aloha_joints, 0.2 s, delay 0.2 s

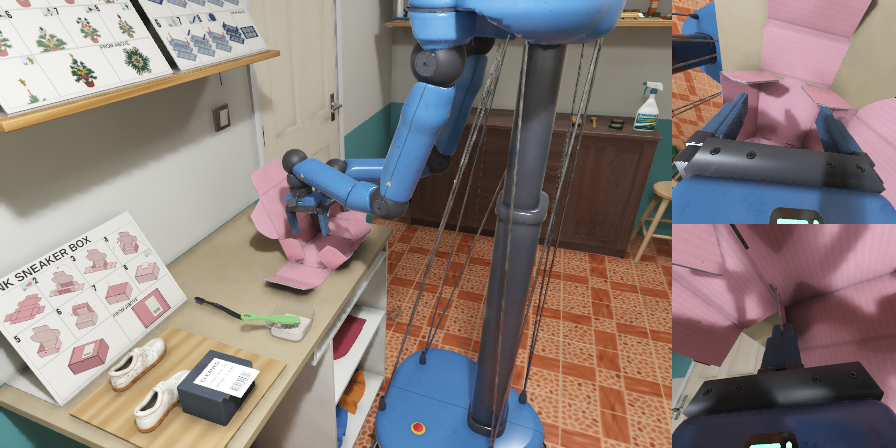R joints -28 8 85 -24 -79 44, 525 -82 86, 39 -24 -89, 29 95 -13, 2. L joints -13 12 93 5 -111 -75, 468 108 135, -12 -6 -99, 99 1 -12, 94. Torso joints 795. Base. Camera -153 1226 807, 38 -80 -46, -91 -41 -3
[-0.226, 0.201, 1.626, 0.086, -1.932, -1.302, 1.00, -0.483, 0.134, 1.489, -0.412, -1.384, 0.775, 0.02, 0.795, 0.000, 0.000, 0.000]

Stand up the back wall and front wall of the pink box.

[-0.226, 0.203, 1.623, 0.086, -1.931, -1.302, 1.00, -0.616, -0.055, 1.530, -0.732, -1.090, 1.159, 0.00, 0.795, 0.000, 0.000, 0.000]
